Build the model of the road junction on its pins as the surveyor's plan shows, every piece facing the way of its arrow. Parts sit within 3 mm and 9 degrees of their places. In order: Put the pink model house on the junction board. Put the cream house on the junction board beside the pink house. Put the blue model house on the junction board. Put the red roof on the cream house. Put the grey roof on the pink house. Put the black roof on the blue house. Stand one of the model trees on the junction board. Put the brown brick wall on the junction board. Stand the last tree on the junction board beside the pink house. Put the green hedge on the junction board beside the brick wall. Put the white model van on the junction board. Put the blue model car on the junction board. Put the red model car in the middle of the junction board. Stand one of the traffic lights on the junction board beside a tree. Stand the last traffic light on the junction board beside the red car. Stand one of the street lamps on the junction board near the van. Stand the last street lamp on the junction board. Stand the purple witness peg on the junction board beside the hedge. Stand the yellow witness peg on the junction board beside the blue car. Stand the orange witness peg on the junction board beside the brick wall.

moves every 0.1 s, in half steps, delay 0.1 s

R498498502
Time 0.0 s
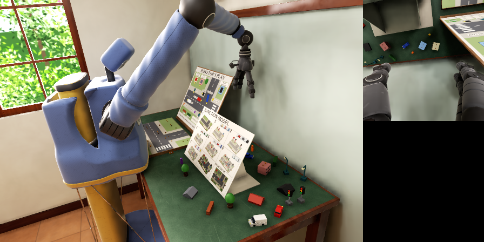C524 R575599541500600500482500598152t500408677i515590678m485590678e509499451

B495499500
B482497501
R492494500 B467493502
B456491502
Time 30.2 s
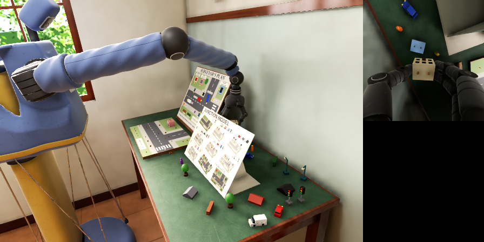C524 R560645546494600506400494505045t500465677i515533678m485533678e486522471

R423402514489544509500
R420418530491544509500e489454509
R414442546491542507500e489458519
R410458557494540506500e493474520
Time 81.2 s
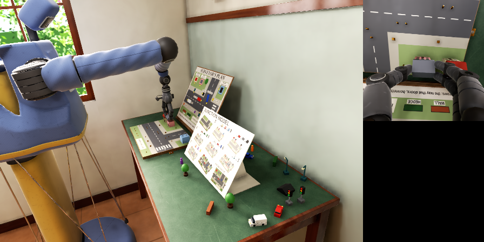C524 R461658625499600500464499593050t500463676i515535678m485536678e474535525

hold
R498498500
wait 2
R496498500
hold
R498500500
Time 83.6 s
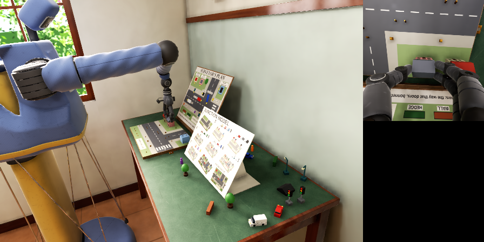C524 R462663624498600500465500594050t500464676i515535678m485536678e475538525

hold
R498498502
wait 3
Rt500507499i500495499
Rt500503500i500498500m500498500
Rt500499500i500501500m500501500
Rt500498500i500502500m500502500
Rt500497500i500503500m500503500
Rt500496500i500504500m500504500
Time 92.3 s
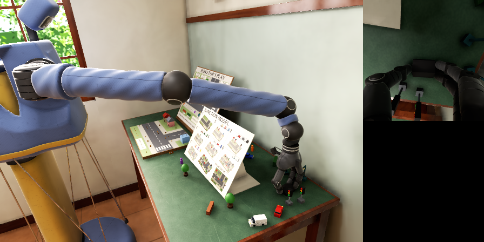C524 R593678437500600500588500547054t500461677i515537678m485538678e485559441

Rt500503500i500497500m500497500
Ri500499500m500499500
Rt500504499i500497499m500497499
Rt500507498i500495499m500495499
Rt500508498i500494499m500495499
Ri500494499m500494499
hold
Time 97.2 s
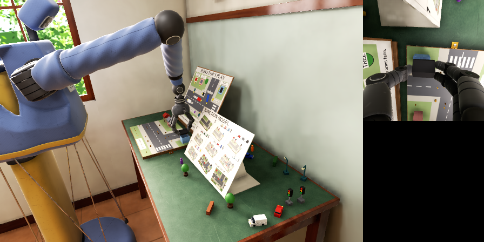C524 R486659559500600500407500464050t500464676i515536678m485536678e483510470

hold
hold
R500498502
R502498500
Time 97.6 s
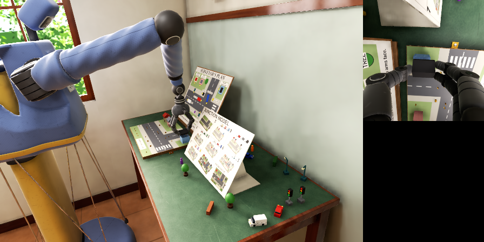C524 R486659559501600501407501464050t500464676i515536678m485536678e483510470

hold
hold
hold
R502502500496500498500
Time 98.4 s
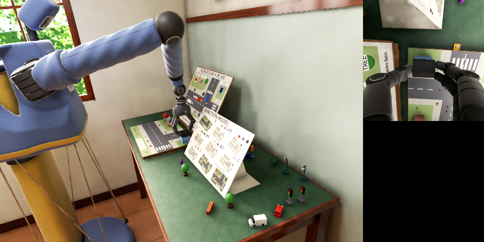C524 R487660559501600498407501464050t500464676i515536678m485536678e483511473

R498508500
R498508502
R498506502
R498508502
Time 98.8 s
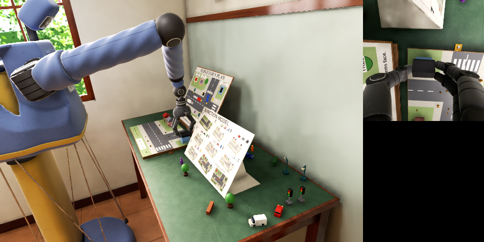C524 R488662559501600498407501464050t500464676i515536678m485536678e484512473

R496508502
hold
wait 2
Rt500504500i500497500m500497500
Rt500499500i500499500m500499500
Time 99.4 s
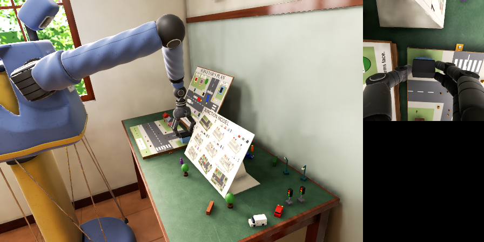C524 R488663559502600498407501464050t500463676i515536678m485536678e484513473

Rt500498500i500502500m500502500
Rt500497500i500503500m500503500
R498500500t500497500i500504500m500504500
Rt500497500i500504500m500504500
Rt500497500
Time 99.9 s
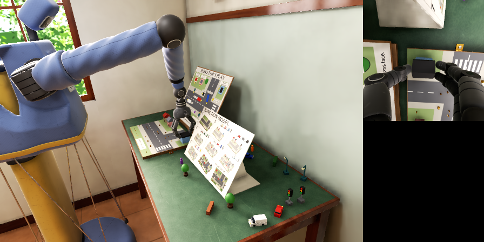C524 R488664559501600498407501464057t500460676i515539678m485539678e484513473

Ri500502500
R498490502t500498500
R498476502
R498454498
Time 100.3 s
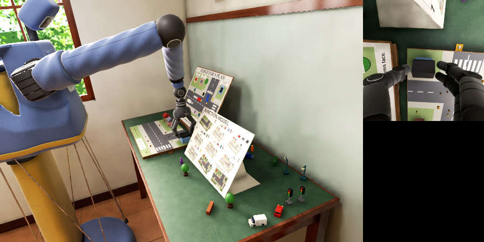C524 R488663559502600498407501464062t500457676i515541678m485541678e484513473

R497434492e490458479
R494424477t500505500i500495500m500496500e484446467
R491426457500498500500
R489436429t500505500i500495500m500495500
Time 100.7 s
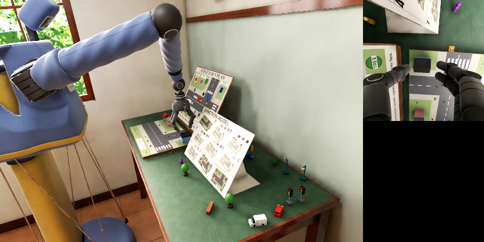C524 R487650555502600498407501464058t500459676i515539678m485540678e481504468

R491446405500498500500t500504500i500496500m500496500
R496458387500498500500t500502500i500498500m500499500e478470384
R505470380500498500500t500505499i500496499m500496499e475478380
R517482379t500501500i500499500m500499500e473492380
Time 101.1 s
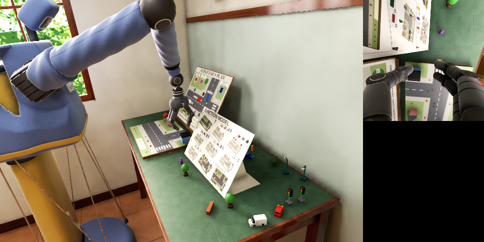C524 R486640534503600500407502463050t500463676i515535678m485536678e477496447

R529494380500500500500t500504500i500497500m500497500e472506386
R539502381t500499501i500500501m500500501e470510389
R543506383e470514395
R545508383i500501500e467518401
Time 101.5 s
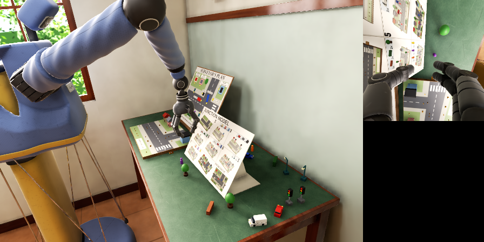C524 R493639509503600500407503462045t500466677i515533678m485534678e471495422

R545506383500500500500e465520405
R543506383e463520409
R541508383e460520413
R539506381e458524417
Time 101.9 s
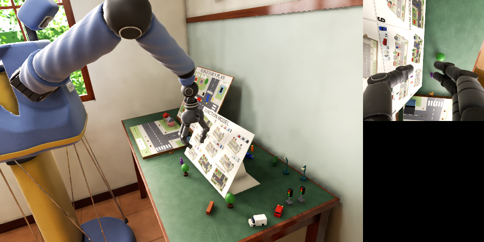C524 R503641484502600501407502462047t500465677i515534678m485534678e463498401

R537506380500502500500e456524421
R535506382e457530425
R534506388e458562415
R534506390e459598409
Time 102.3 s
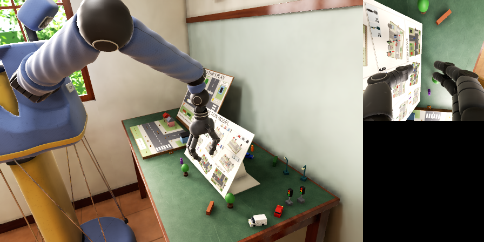C524 R512644456502600502407502463047t500465677i515534678m485534678e451507379

R536512386498498500500e456610413
R540518387e463588435
R544524395498498500500e475570458
R545530411498496500500
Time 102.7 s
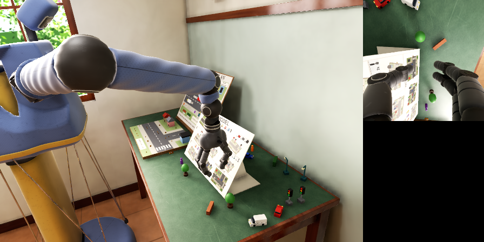C524 R519647434501600502408502462047t500465677i515534678m485534678e444522366

R543540433498494500500
R537542457496494500500
R528536478496494500500
R517522493e515522511
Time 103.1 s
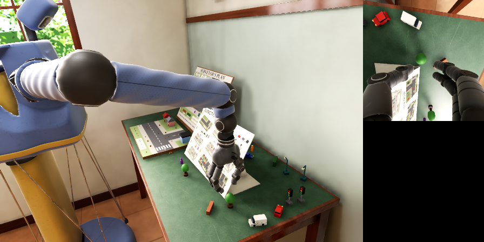C524 R528656421499600501409500458047t500465677i515534678m485534678e443529364

R504508500
hold
R498496502
hold
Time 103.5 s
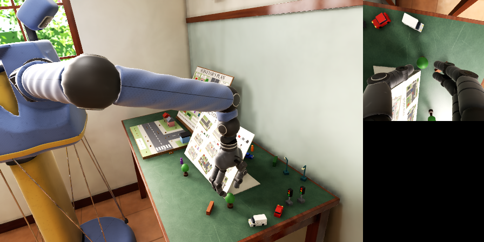C524 R529658420500600501410500457047t500465677i515534678m485534678e445531365

R500502502
R504512504
R506526504
R504542504500500498500e513532509
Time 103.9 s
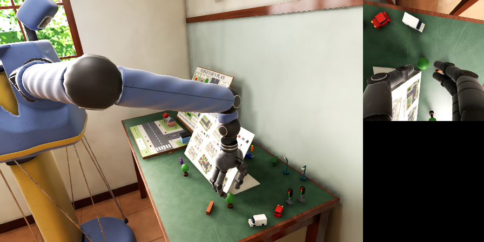C524 R530660420500600500410500457047t500465677i515534678m485534678e446532366

R498550502e508540503
R496544500e506536502
R496528502
hold
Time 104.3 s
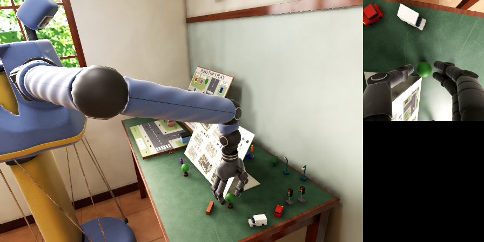C524 R531670420500600500410500457047t500465677i515534678m485534678e447538367

hold
hold
Rt500507500i500494500m500493500
Rt500502500i500499500m500499500
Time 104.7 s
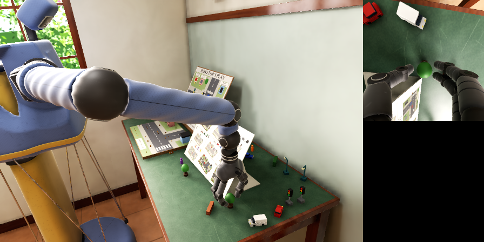C524 R531671421501600500410501457047t500465677i515534678m485534678e447539367

Rt500505498i500497499m500497499
Rt500506500i500495500m500495500
Rt500505500i500496500m500495500
Rt500504500i500496500m500496500
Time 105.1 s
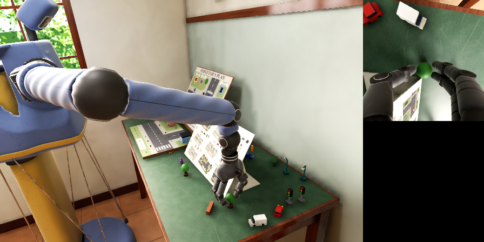C524 R531671421501600500410501457034t500472676i515528678m485528678e447539367

Rt500503500i500496500m500495500
Rt500500501i500496500
Rt500501500i500501500m500499500
Rt500505498i500499499m500499499
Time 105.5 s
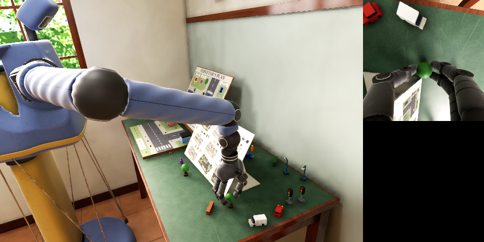C524 R531671421501600500410501457030t500473677i515525678m485525678e447539367

Rt500508497i500497499m500497499
Rt500508497i500495499m500495498
Ri500494499m500493498
hold
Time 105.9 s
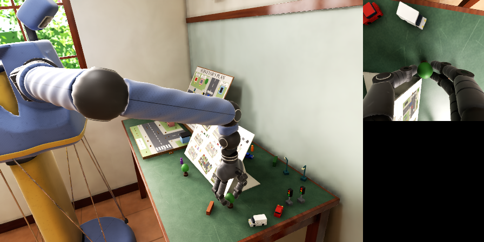C524 R531671421501600500410501457028t500475676i515526678m485526678e447539367

hold
hold
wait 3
R496482502
R494464502500502500500
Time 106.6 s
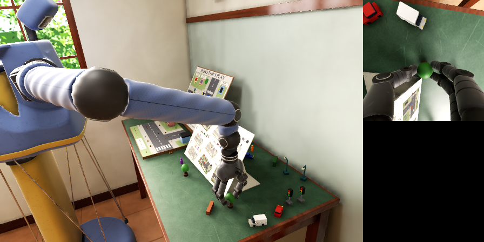C524 R531671421501600500410501457028t500475676i515526678m485525678e447539367

R486446501500506500500
R474436504502508500500
R456440519502506500500
R443450536502504500500
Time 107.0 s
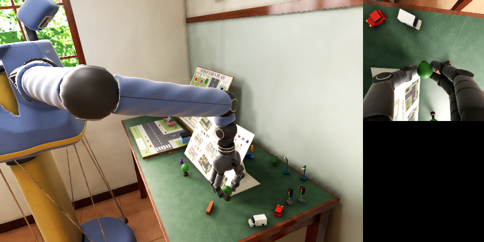C524 R527660421501600501408502461028t500475676i515526678m485525678e443536363

R427460561e485488489
R416468580500498502500
R413478592500496502500
R411484596500494504500
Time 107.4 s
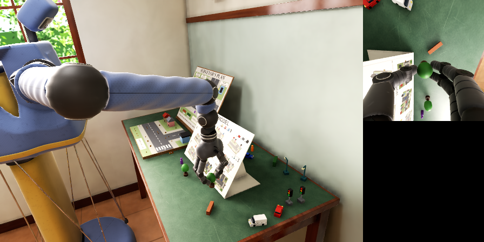C524 R512653435502600502408502461028t500475676i515526678m485525678e439534360

R411490598500494504500e524492522
R412492600500492502500e530488528
R412494600500492502500e536490535
R410496600500492504500e543494545
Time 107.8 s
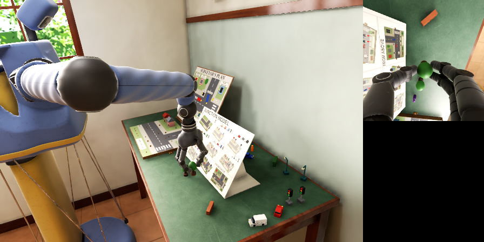C524 R494651454501600501410502457028t500475676i515526678m485525678e443532364

R412494602500494504500e547494548
R414498602500494504500e552494558
R414500602500492502500e557494570
R414502602500492502500e560496581
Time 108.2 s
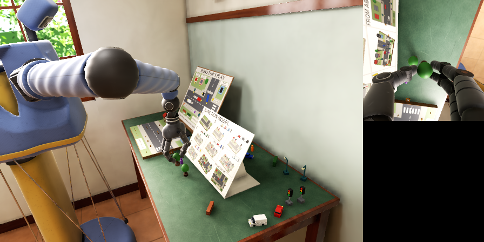C524 R476651475500600500412500453028t500475676i515526678m485525678e454530375

R416502602500492502500e562496587
R418504602500494502500e561500593
R416504602500494502500e562502609
R418506600500492502500e558504613
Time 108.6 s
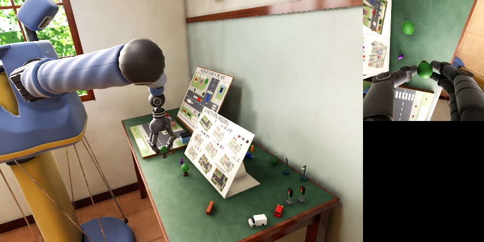C524 R459652496500600499414499449028t500475676i515526678m485525678e468528396

R416508602500492502500e557508623
R416510600500494502500e551514630
R420512600500494502500e544514634
R423520595500494502500e534526635
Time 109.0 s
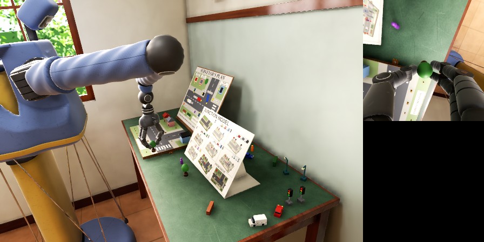C524 R443654517499600498417498444028t500475676i515526678m485525678e481528424

R434522581500494500500e526528616
R445528564e517532592
R463524543502496502500e508530555
R476518526e504520528
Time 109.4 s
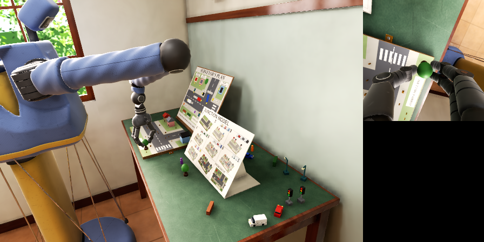C524 R430660533499600498419498441028t500475676i515526678m485525678e487534452

R487510513e501512508
Re500506496
hold
hold
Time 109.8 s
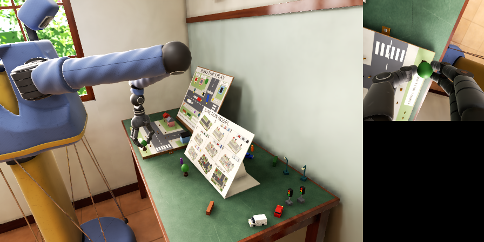C524 R428662536498600498420497441028t500475676i515526678m485525678e487536458

hold
hold
R500498500
R502502500498500498500
R504506500
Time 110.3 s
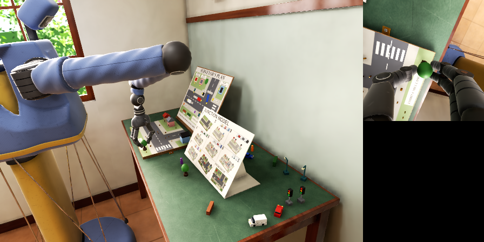C524 R428662536498600498420498441028t500475676i515526678m485525678e487536457

R504508500498500500500
R504506500498500500500
R502504500
R498504502
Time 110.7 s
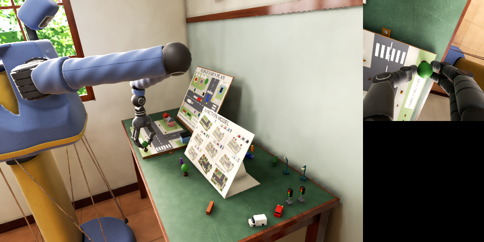C524 R430664535499600497420497441028t500475676i515526678m485525678e488537458

R498504502
R498504502
R498506500
R496506500
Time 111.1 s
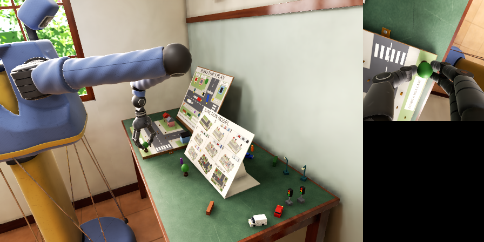C524 R430665535499600497420497441028t500475676i515526678m485525678e488538458

R498506502
R498506502t500506499i500494498
R498506500
R498498502
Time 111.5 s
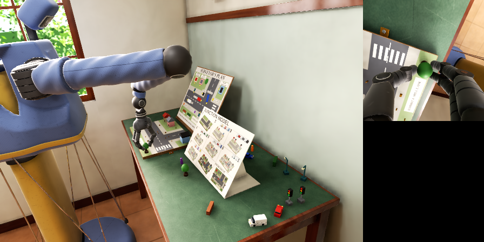C524 R430667535499600497420497441028t500475676i515525678m485525678e488540458

R498496502
hold
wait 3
Rm500495499
R496498500t500503499i500498499m500498499
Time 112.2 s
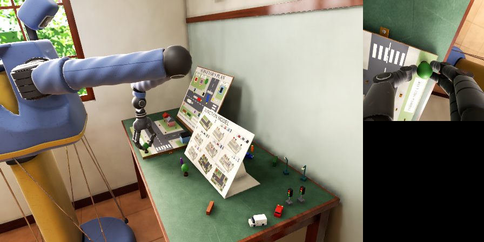C524 R430667535499600497420497441028t500475677i515525677m485525678e488540458

Rt500499500i500501500m500501500
Rt500498500i500502500m500502500
Rt500497500i500503500m500503500
Rt500496500i500504500m500504500
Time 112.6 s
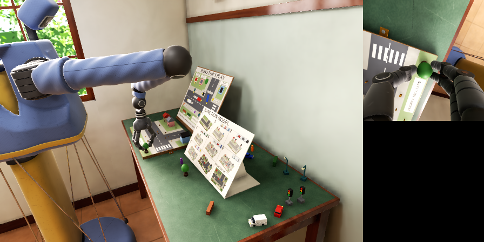C524 R430667535499600497420497441031t500473677i515527677m485527678e488540458

Rt500494500i500505500m500505500
Ri500503500
hold
Ri500501501
